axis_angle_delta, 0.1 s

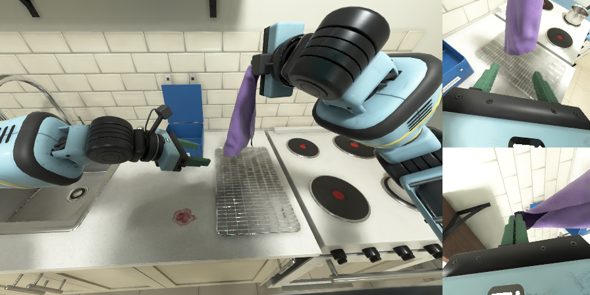R 544 -107 1327, 96 17 -21, -21 -3 -98, 2. L 470 44 1115, 41 -71 -57, -87 -48 -3, 68. Base. Head -3 40. Camera 152 -4 1404, 76 -4 -64, -5 -100 0

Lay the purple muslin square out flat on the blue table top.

right position: 0.0 0.0 0.0; gripper: 0.0
left position: -0.7 -1.8 0.3; rotation: -0.32 -0.29 0.90 8.3
